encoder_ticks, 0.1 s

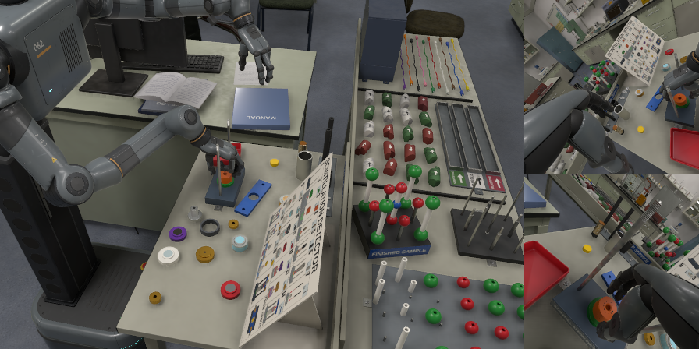R joints 30 14 -64 92 0 -73 63, 512 76 73, 0 -2 -100, 98 20 -1, 49, tips 17 14 123, 26 79 125, 6 79 125, -13 41 65. L joints 18 67 -9 116 76 -70 -3, 559 292 295, 0 0 -100, -79 61 0, 90, tips 17 7 124, 28 -99 125, 6 -100 125, -13 -40 67. Torso joints 754. Base. Camera 803 -922 958, -13 74 -66, 98 18 2
2388,2213,1319,3098,2048,1212,2767,49,17,14,123,26,79,125,6,79,125,-13,41,65,2257,2807,1941,3371,2911,1247,2015,90,17,7,124,28,-99,125,6,-100,125,-13,-40,67,754,0,0,2048

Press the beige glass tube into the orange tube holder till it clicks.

2368,2244,1321,3218,2055,1151,2730,48,17,15,123,27,79,125,6,79,125,-13,41,67,2304,2755,1851,3310,2799,1284,2090,69,17,-5,124,27,-87,125,6,-88,125,-13,-40,67,754,0,0,2048
